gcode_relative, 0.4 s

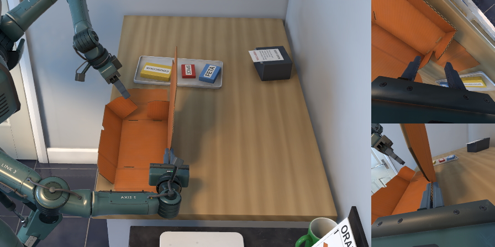R 613 -108 70, -1 100 -4, 100 1 -6, 2. L 461 128 122, 50 -2 -87, -34 92 -21, 56. Base. Camera 627 -1321 1187, 2 77 -64, 100 0 3

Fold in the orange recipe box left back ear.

T1 G91 G1 X0.0 Y0.0 Z0.0 A0.0 B0.0 C0.0 S0.0
T2 G91 G1 X8.5 Y-0.1 Z-66.4 A10.9 B-1.8 C-15.3 S55.9
